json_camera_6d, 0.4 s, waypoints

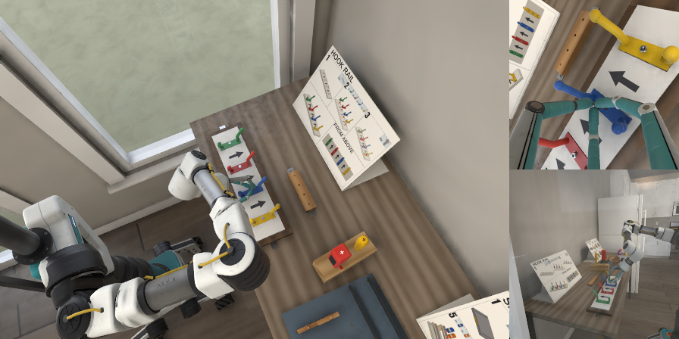R -12 66 1203, 66 8 75, -65 56 51, 4, tips 0 -9 199, 7 4 199, -7 3 199. Base. Camera 1176, -9 -42 -90
{"arm": {"position": [-0.012, 0.066, 1.203], "rotation": [0.381, 0.822, -0.423, -0.652, 0.563, 0.507], "gripper": 0.004, "thumb": [0.000, -0.009, 0.199], "index": [0.007, 0.004, 0.199], "middle": [-0.007, 0.003, 0.199]}, "base": [0.000, 0.000, 0.000]}

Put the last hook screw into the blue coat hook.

{"arm": {"position": [-0.012, 0.068, 1.208], "rotation": [0.381, 0.821, -0.425, -0.647, 0.565, 0.512], "gripper": 0.000, "thumb": [0.000, -0.006, 0.198], "index": [0.003, 0.002, 0.197], "middle": [-0.002, 0.000, 0.197]}, "base": [0.000, 0.000, 0.000]}
